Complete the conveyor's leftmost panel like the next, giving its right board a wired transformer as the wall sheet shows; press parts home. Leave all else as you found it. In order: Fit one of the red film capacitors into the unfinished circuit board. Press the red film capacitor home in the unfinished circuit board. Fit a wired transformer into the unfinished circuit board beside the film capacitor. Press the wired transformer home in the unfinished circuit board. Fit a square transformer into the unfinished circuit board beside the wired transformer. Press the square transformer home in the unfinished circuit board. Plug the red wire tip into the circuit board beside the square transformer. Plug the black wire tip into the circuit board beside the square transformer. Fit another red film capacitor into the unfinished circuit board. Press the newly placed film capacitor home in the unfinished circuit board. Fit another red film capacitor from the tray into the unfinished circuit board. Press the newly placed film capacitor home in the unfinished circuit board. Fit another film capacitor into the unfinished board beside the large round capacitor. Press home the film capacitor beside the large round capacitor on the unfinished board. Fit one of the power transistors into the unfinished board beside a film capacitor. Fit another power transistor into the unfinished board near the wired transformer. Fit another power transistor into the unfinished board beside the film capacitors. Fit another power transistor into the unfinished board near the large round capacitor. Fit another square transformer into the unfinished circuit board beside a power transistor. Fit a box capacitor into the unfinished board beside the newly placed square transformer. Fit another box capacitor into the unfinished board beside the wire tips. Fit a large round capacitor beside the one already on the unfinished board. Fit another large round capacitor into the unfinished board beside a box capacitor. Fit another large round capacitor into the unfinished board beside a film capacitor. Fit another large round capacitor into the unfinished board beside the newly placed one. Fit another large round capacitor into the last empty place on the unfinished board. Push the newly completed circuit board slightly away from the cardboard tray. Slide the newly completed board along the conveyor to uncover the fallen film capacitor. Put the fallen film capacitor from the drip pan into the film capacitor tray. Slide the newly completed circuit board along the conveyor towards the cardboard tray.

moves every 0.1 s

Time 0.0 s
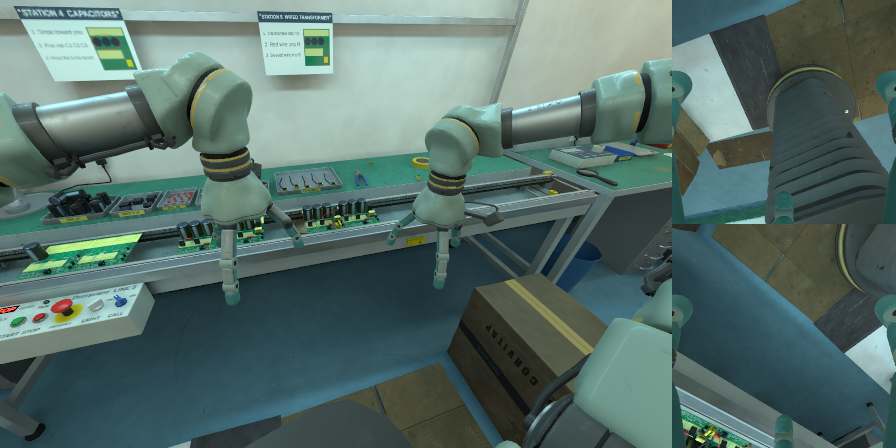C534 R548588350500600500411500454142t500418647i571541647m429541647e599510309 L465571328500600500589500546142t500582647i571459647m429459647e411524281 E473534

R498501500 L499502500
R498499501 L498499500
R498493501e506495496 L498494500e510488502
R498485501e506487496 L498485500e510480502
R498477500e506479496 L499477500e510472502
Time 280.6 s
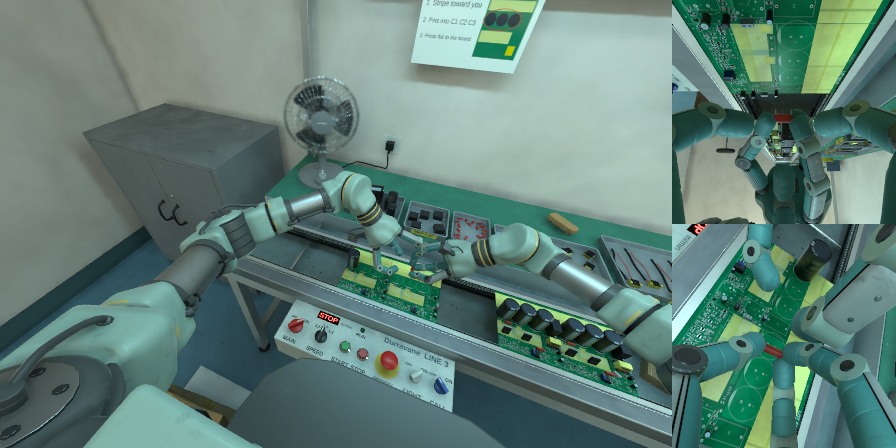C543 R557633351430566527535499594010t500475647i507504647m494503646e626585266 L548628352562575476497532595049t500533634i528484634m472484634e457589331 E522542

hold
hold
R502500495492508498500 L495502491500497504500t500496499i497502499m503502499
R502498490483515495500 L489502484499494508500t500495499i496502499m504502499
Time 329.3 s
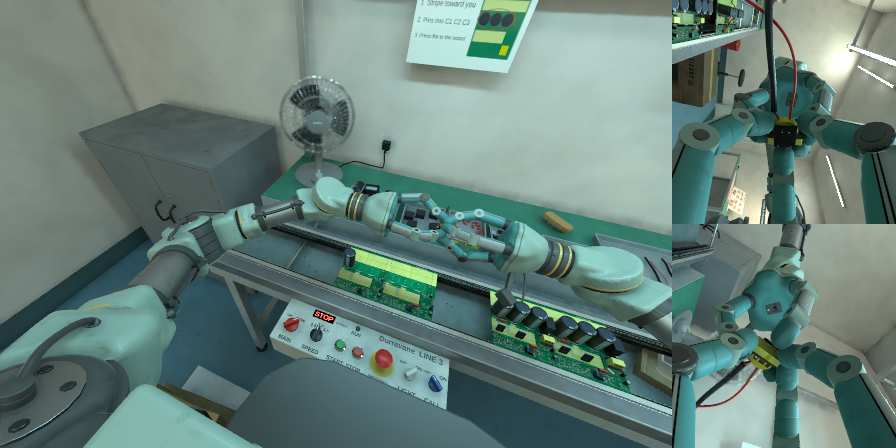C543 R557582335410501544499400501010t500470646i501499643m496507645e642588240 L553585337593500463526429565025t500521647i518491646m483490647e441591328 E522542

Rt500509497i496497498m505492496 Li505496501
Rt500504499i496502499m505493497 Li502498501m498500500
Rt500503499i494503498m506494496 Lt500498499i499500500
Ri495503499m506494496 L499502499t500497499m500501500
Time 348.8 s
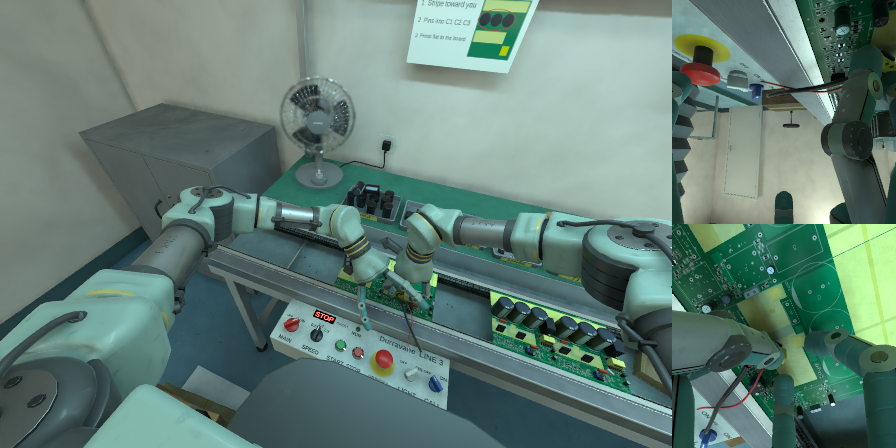C543 R551648343500600500597500524041t500467647i522513646m478513647e600560290 L540637326557563447533541585142t500582646i571459646m429459647e450578334 E522542

Ri496498500m504498500
Ri496497500m504498500
Ri496497500m504498500
Ri496497500m504498500 Lt500501500
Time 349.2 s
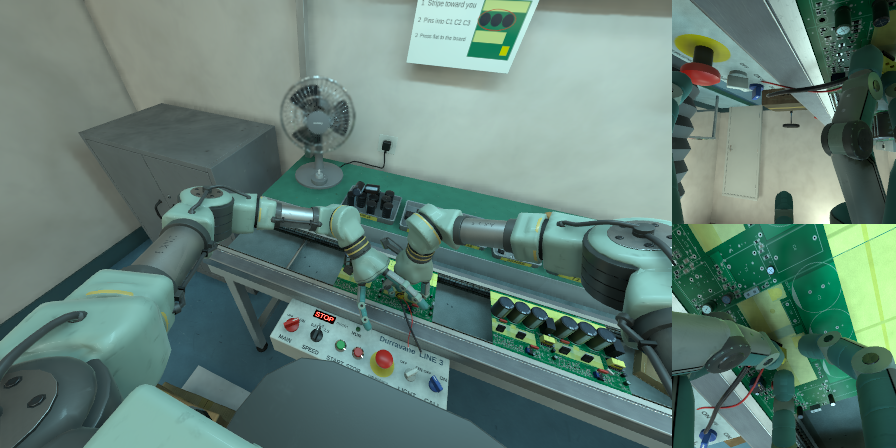C543 R551648343500600500597500524034t500467647i518510647m482510647e600560290 L540637326557563447533541585142t500582646i571459646m429459647e450578334 E522542

Ri496498500m504498500
Ri496498500m504498500
Ri496498500m504498500
Ri496498500m504497500
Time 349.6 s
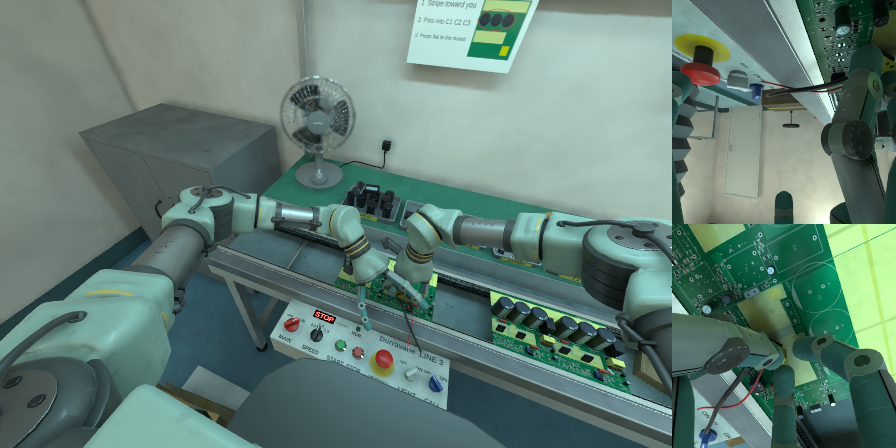C543 R551648343500600500597500524027t500467647i514508647m486508647e600560290 L540637326557563447533541585142t500582647i571459646m429459647e450578334 E522542

Ri496498500m504497500
Ri496497500m505497500
Ri496497500m505498500
Ri495497500m505498500
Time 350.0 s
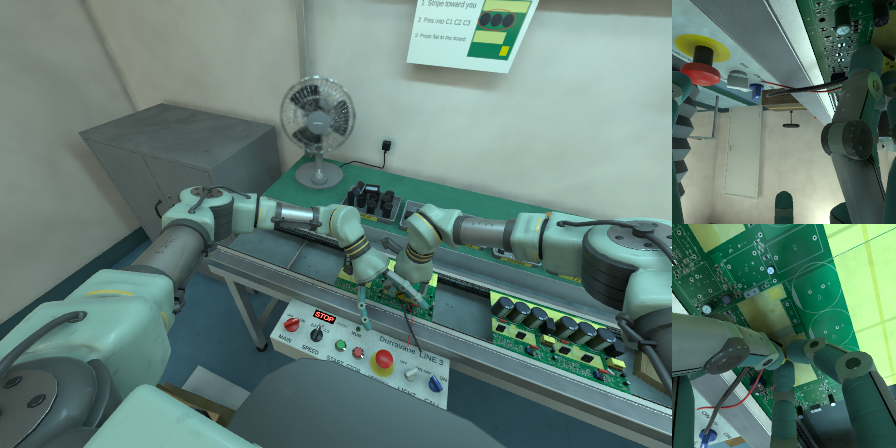C543 R551648343500600500597500524020t500467647i510505647m491505647e600560290 L540637326557563447533541585142t500582647i571459646m429459647e450578334 E522542

Ri495498500m505497500
Rt500502499i498499499m502499499
Rt500507498i494497495m507496495
Rt500511497i489494492m512493492
Rt500513496i486492491m514492490
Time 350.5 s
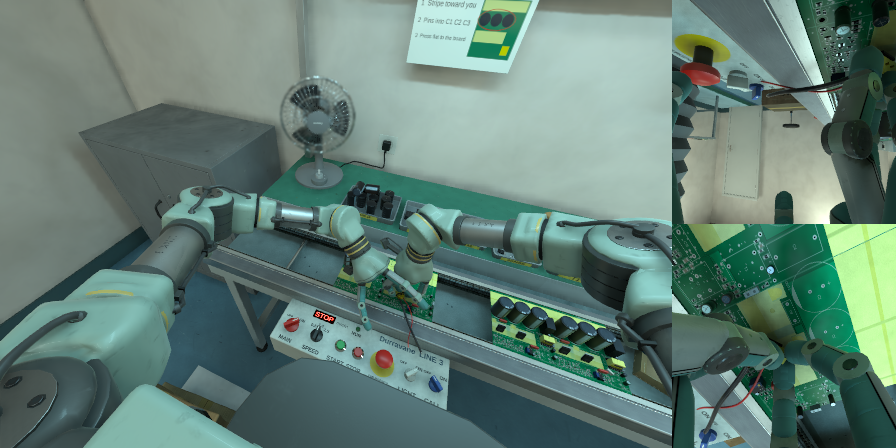C543 R551648343500600500597500524018t500468647i508504646m492505647e600560290 L540637326557563447533541585142t500582647i571459646m429459647e450578334 E522542

hold
hold
hold
Rm513492492 L501502497
L500499498t500501499
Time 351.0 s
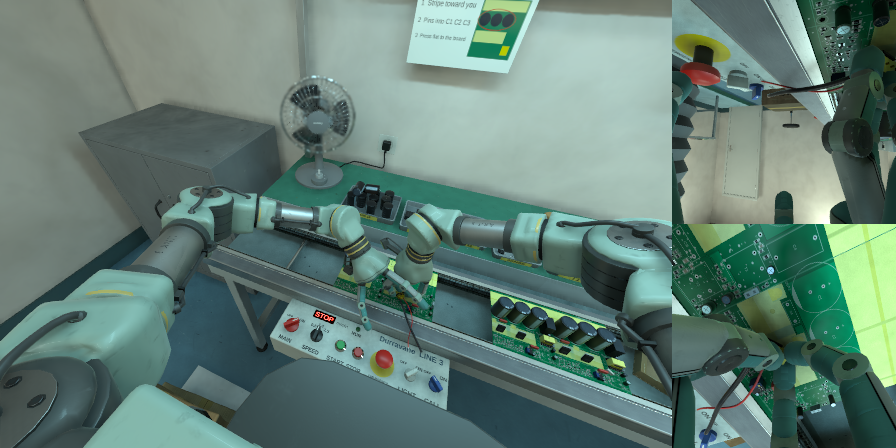C543 R551648343500600500597500524016t500469646i508504646m493505646e600560290 L540637326557563447533541585142t500582647i571459646m429459647e449578334 E522542

L497496501
L493493506
L486489512
L479487518t500494501i496503501m504502500
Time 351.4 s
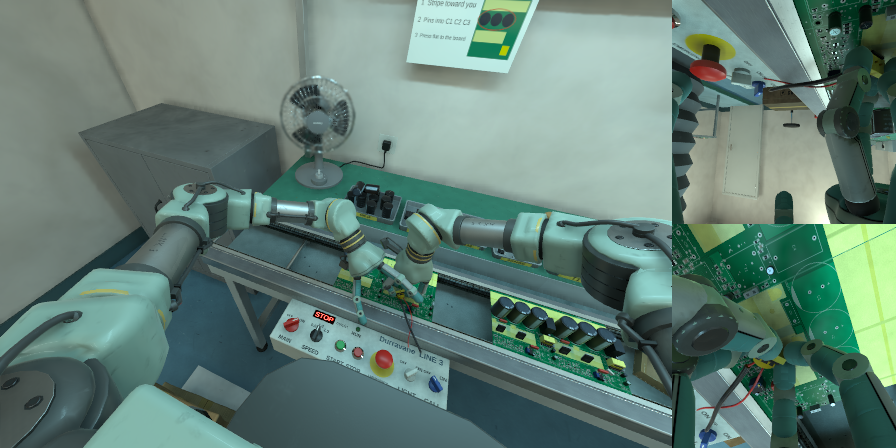C543 R551648343499600500597500524016t500469646i507504646m493505646e599560290 L536634329557563447533542585142t500583646i571459646m429459647e447576334 E522542

L473484523t500486501i489507501m510506500
L472483524m510506500
R502499498 L475482522t500490500i491505500m509506500
R502496498 L479484517t500494499i491505499m509505499
